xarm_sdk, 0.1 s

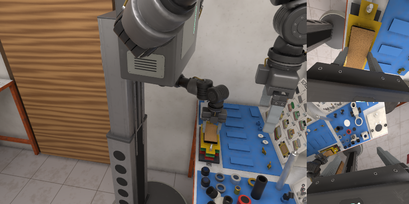R 380 -240 481, 0 0 -100, 0 -100 0, 110. L 256 153 90, 0 0 -100, 99 15 0, 57. Base. Camera 267 -738 775, -28 80 -53, 94 34 1
right.set_servo_cartesian([380.0, -240.2, 480.6, 180.0, 0.0, 0.0])
right.set_gripper_position(850)
left.set_servo_cartesian([255.8, 152.8, 90.2, -179.9, -0.1, 98.4])
left.set_gripper_position(439)
base.move(0.0, 0.0, 0.0)

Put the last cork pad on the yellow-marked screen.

right.set_servo_cartesian([380.1, -240.0, 480.6, 180.0, 0.0, 0.0])
left.set_servo_cartesian([255.8, 152.7, 84.2, -179.9, -0.2, 98.4])
left.set_gripper_position(374)
